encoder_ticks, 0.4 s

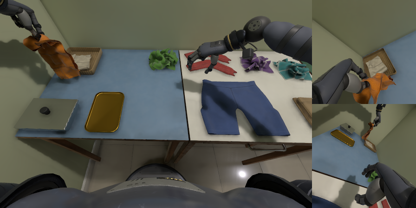R joints 96 55 -101 90 128 -52 -54, 559 -191 122, 4 13 -99, 26 96 14, 60, tips 15 9 124, 24 84 125, 7 84 126, -10 40 66, -21 39 59. L joints 89 62 -65 79 70 -85 26, 611 451 237, -9 -2 -100, -97 -22 9, 0, tips 13 -35 125, 21 -48 125, 8 -50 126, -10 -43 56, -22 -42 51. Torso joints 617. Base. Head 0 57. Camera 120 0 514, 54 0 -84, 0 -100 0
3138,2670,898,3077,3509,1459,1435,60,15,9,124,24,84,125,7,84,126,-10,40,66,-21,39,59,3058,2750,1304,2945,2846,1086,2346,0,13,-35,125,21,-48,125,8,-50,126,-10,-43,56,-22,-42,51,617,0,0,2048,2047,2700

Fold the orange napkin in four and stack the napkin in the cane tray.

3138,2670,898,3077,3509,1459,1435,60,15,9,124,24,84,125,7,84,126,-10,41,66,-21,40,58,3011,2747,1302,2944,2812,1171,2360,0,17,-63,115,19,-36,120,5,-38,119,-10,-43,56,-21,-42,51,617,0,0,2048,2047,2699
